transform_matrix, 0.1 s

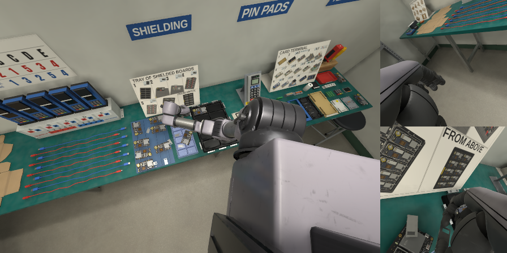R 338 -493 42, -8 16 -98, -41 -91 -12, 11, tips 16 28 107, 22 63 108, 5 44 66, -12 42 59, -28 39 54. L 299 360 194, 0 0 -100, -100 0 0, 96, tips 15 12 123, 26 -105 124, 5 -106 125, -16 -106 122, -40 -102 103. Base. Head -76 66. Camera 174 -58 900, 10 -40 -91, -97 -24 0
right matrix: 0.911 -0.406 -0.076 0.338 -0.391 -0.906 0.162 -0.493 -0.134 -0.118 -0.984 0.042; gripper: 0.011; thumb: 0.016 0.028 0.107; index: 0.022 0.063 0.108; middle: 0.005 0.044 0.066; ring: -0.012 0.042 0.059; little: -0.028 0.039 0.054
left matrix: 0.001 -1.000 -0.001 0.299 -1.000 -0.001 -0.001 0.360 0.001 0.001 -1.000 0.194; gripper: 0.096; thumb: 0.015 0.012 0.123; index: 0.026 -0.105 0.124; middle: 0.005 -0.106 0.125; ring: -0.016 -0.106 0.122; little: -0.040 -0.102 0.103
base: 0.000 0.000 0.000
head: -1.326 1.148

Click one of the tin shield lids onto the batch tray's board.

right gripper: 0.010; thumb: 0.016 0.029 0.107; index: 0.022 0.062 0.108; middle: 0.005 0.044 0.067; ring: -0.012 0.042 0.060; little: -0.027 0.039 0.054
left matrix: 0.001 -1.000 0.000 0.299 -1.000 -0.001 -0.001 0.360 0.001 0.000 -1.000 0.194
head: -1.325 1.148
